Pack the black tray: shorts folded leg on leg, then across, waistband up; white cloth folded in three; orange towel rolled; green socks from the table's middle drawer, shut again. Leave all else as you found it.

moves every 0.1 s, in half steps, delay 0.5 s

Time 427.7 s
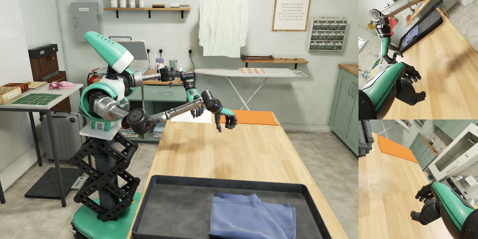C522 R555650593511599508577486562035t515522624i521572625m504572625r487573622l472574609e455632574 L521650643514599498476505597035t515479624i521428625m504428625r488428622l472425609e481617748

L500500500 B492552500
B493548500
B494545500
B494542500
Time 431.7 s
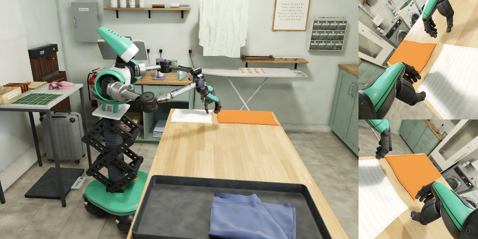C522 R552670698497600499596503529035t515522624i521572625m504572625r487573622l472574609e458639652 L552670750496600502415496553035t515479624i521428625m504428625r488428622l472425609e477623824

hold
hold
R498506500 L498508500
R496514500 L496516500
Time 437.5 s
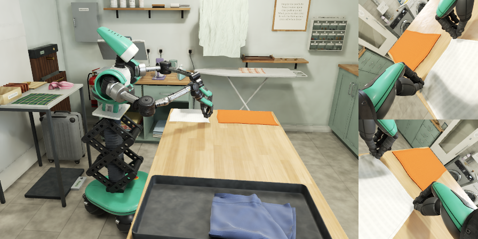C522 R544678703495600498597505523000t513542624i522550625m503550625r487551621l472553609e455643649 L549678752495600502411495545000t516454624i523450626m507453626r487453622l472451609e475625828

hold
hold
Rm501499499
hold
hold
Rm500499500
Rt501503499
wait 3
Rt501503499
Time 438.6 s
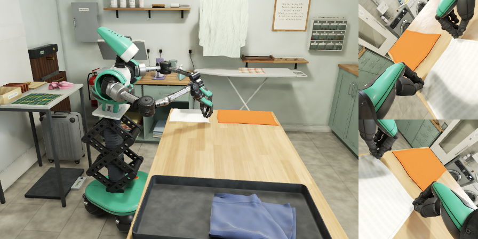C522 R544678703495600498597505523000t513541624i522549625m504550626r487551621l472553609e455643649 L549678752495600502411495545000t516454624i523450626m507453626r487453622l472451609e475625828

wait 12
R498492500 L498490500
R496482500500500502500e502486496 L496482502502500502500
R492472500 L492472502
R488466500500500504500 L488470502502500504500
R484468502498500506500 L484468502502500504500
R484472502 L482470502502500504500
R480478502498500504500 L480476502502500504500
R476480502500500506500 L476480504502500506500
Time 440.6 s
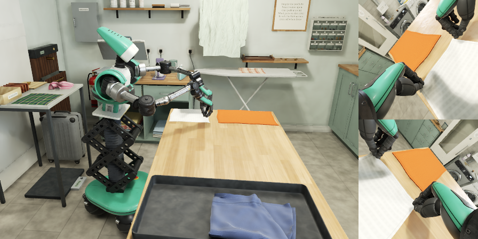C522 R543675703494600498597506523000t513541624i522549625m504550626r487551621l472553609e455641648 L548675753494600503411494545000t516454624i523450626m507453626r487453622l472451609e475624828

R470480504500500506500 L470482504504500506500e494484510
R468484504498500506500i501503501 L468484502e494484510
R470488502t500502499 L472488502502500504500
R478492502500500504500 L480492502
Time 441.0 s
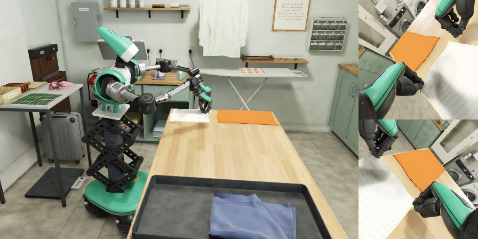C522 R540669703491600497597509523000t513541624i522549625m504550626r487551621l472553609e456639647 L544669753492600504411491545000t516454624i523450626m507453626r487453622l472451609e474621829

Rt500503499i500501500 L488498502
hold
L500500500500500502500
hold
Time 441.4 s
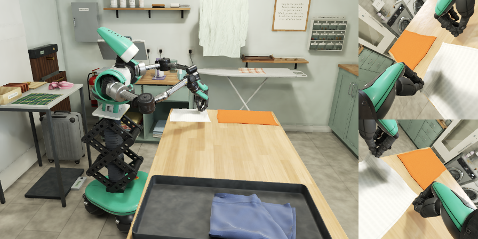C522 R533666704488599497596513523000t513542624i523550626m504550626r487551621l472553609e455638646 L538666754489599506411488544000t516454624i523450626m507453626r487453622l472451609e473619831

hold
hold
hold
hold
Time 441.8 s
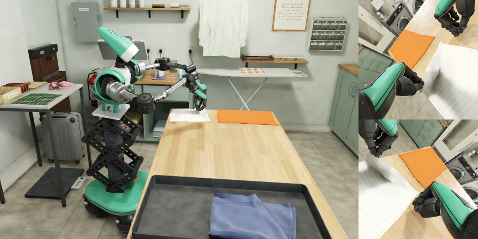C522 R532666704486599497596514523000t513541624i522549625m504550626r487551621l472553609e454638645 L537666754488599506411486544000t516454624i523450626m507453626r487453622l472451609e473619832

hold
hold
L498498500
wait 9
Ri500502500
hold
hold
hold
hold
hold
hold
hold
hold
Ri501503501
R504500502t501500499i501507502m500502500r500503501l499503501
R512502504500498498500t501488501i502515503m499513501r500509501l498509501
R520504508t500476501i501524501m499524502r500520501l499520501
R524506508500498496500t500476501i500523501m500525501r500522500l501522500
R524508508i499516499m501514499r500515499
R522510508500500496500t501494499i499508498m501505498r500509499l501508499
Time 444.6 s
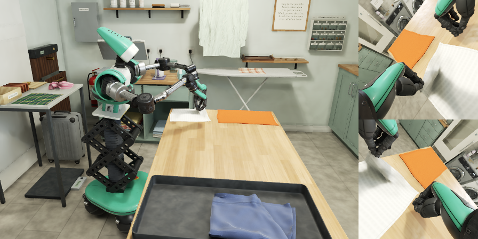C522 R532666704486599497596514523000t513541624i522549625m504550626r487551621l472553609e454638645 L537666754487599506411486544000t516454624i523450626m507453626r487453622l472451609e473619832

R520512508i499503498
R518512506500498498500t501500500
R518514506502498498500
R518516506t501501501i499499500
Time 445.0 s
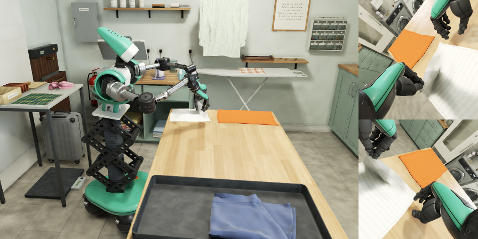C522 R536667705488599497596512524039t513519625i523573628m503575627r487572622l472574610e456638648 L537666754487599506411486544000t516454624i523450626m507453626r487453622l472451609e473619832

R516520506500498498500i499499500
R514520506500498496500t501500500
R512524506
R510526506
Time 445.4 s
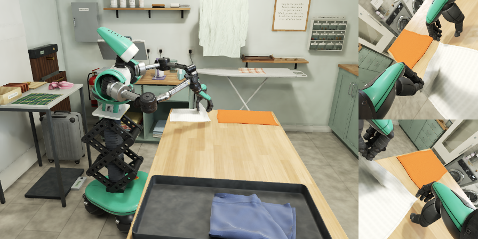C522 R541669706489599497596511525046t514516624i522577626m504577625r487578621l472579609e458639651 L537666754487599506411486544000t516454624i523450626m507453626r487453622l472451609e473619832

R508522504
R504514502500498498500
R502506502
hold
